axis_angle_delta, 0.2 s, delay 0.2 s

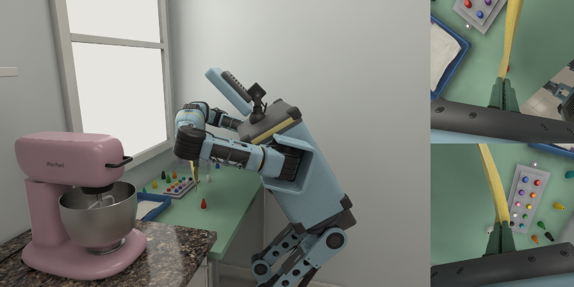R 424 -200 196, 0 0 -100, 99 12 0, 2. L 398 -11 195, 0 0 -100, -99 -11 0, 3. Base. Camera 283 1302 609, 2 -97 -24, -100 -1 -3

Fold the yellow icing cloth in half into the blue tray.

right position: 0.4 0.3 0.0; rotation: 0.04 -0.85 -0.52 0.4; gripper: 0.0
left position: 0.5 0.2 0.0; rotation: -0.33 -0.60 -0.73 0.3; gripper: 0.5
base: 0.0 0.0 0.0
